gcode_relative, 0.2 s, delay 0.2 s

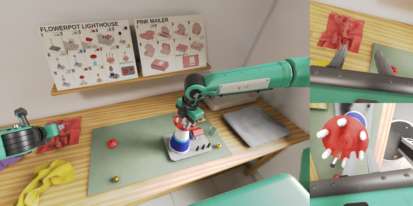R 460 -247 1063, 0 0 -100, -97 -26 0, 23. L 599 328 1047, 74 6 -67, 8 -100 0, 61. Base. Head -15 44. Camera 135 -21 1553, 70 -19 -69, -26 -97 0

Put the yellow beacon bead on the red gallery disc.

T1 G91 G1 X-0.8 Y-0.4 Z28.1
